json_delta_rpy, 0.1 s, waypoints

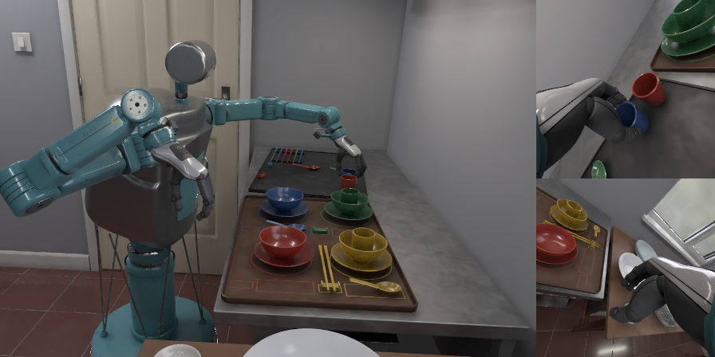R 331 -466 202, 0 0 -100, 94 -34 0, 48, tips 15 15 124, 21 78 126, 4 78 125. L 664 275 60, 0 0 -100, -93 38 0, 47, tips 16 -17 124, 21 -79 125, 4 -79 125. Base. Camera 609 -1213 553, -15 93 -34, 98 17 3

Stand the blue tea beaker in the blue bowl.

{"right": {"position": {"x": 0.9, "y": 0.0, "z": -0.5}, "thumb": {"thumb_x": 0.1, "thumb_y": -0.3, "thumb_z": 0.0}, "middle": {"middle_x": 0.0, "middle_y": 0.4, "middle_z": -0.1}}, "left": {"position": {"x": 0.0, "y": 0.0, "z": 6.0}, "rotation": {"roll": 0.3, "pitch": -0.3, "yaw": -0.5}, "grip": 0.34, "thumb": {"thumb_x": 0.6, "thumb_y": -12.1, "thumb_z": -1.7}, "index": {"index_x": -0.2, "index_y": 9.2, "index_z": -0.9}, "middle": {"middle_x": 0.2, "middle_y": 5.3, "middle_z": -0.8}}, "base": {"forward": 0.2, "left": 0.5, "turn_left": 0.0}}
